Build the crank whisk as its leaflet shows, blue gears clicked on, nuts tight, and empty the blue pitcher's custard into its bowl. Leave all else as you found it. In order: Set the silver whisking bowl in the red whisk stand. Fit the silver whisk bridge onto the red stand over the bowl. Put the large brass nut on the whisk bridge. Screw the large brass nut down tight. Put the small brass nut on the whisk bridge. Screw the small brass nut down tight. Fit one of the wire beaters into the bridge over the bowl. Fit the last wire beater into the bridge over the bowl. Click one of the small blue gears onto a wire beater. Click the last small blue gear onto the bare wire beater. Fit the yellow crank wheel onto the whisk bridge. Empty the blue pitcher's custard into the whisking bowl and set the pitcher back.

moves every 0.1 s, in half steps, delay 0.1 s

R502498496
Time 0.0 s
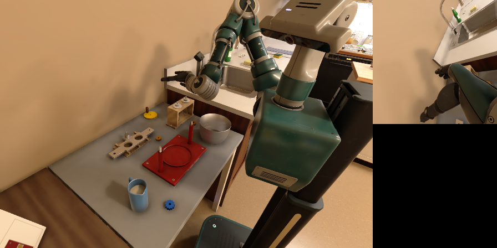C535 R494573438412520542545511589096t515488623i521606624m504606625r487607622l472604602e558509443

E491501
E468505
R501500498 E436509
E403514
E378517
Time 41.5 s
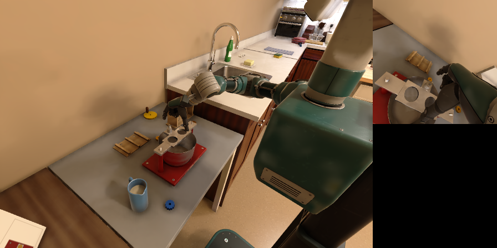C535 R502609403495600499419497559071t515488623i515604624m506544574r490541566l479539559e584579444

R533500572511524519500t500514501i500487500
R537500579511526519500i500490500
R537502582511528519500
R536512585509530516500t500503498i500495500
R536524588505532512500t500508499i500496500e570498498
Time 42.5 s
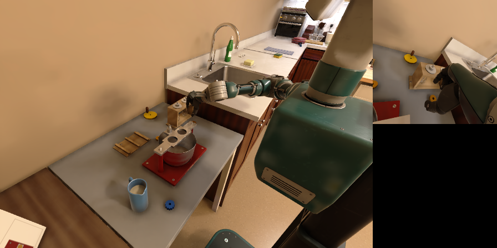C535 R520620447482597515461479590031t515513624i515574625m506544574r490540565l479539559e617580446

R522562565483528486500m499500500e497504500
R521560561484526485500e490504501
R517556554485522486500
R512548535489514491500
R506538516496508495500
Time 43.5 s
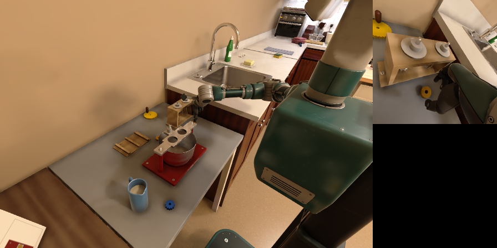C535 R528642467499600500487500599032t515515624i515579625m506544574r490540566l479540559e615584445

R500514500
R500528500
R500536500
R497534500
R499530498
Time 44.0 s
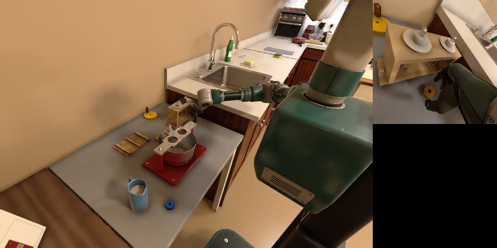C535 R528649468499600500487500599032t515515624i515579625m506544574r490540566l479540559e614586444

R500522497
R500512497
R500504497
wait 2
Rt500505500i500495500
hold
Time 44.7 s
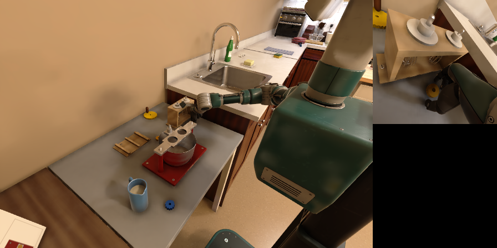C535 R528653468499600500487500599032t515515624i515579625m506544574r490540566l479540559e613589443

Rt500505500i500495500
Rt500504500i500496500
Rt500504500i500496500
Rt500504500i500496500
Rt500504500i500496500
Rt499504500i499496500
Rt499501500i499501500
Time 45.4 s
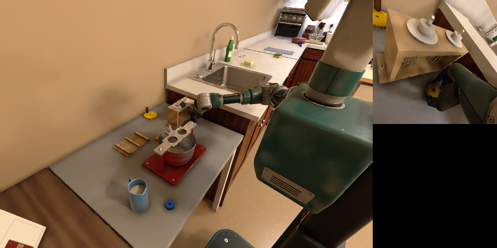C535 R528653468499600500487500599018t515524625i515570625m506543574r490540566l479540559e613589443

Rt500504499i500496499r500500499
Rt501508498i501492498m500500497r500500497l500500498
Rt501510498i501489498
R499486496t501510498m500500497r500500497l501500497
R499464493t501511498i502489498m500500497r500500497e501482507
R493444477503494503500m500500497r500500497l501501498
R484432451509488508500m500500497r500500497l500500498
R478426432513484512500t501513497i501487497m500500497r500500497l500500498
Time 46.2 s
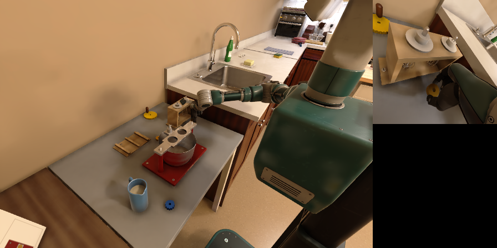C535 R527646466498600501485499599016t515526624i516569625m506543569r490540561l479540555e614586444

R474424427512482514500t501514496i501486496m500500497l500500498
R474426427512482514500m500500497r500501497l500501498
R474426427512482514500m500500497l500501498e488488505
R476426426512482514500m500501498e481486506
R476426426512482514500e474490504
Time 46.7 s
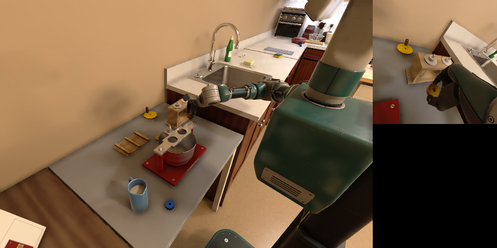C535 R519626448485598511470485594015t515526624i516568625m506544564r490541557l479541552e613583445

R476426426512484514500r499501499l500501499e469494503
R474426427512484514500e460492503
R472438421510482512500e449496499
R467458413509482508500r500502499e436504497
R463478405504482499500e420510490
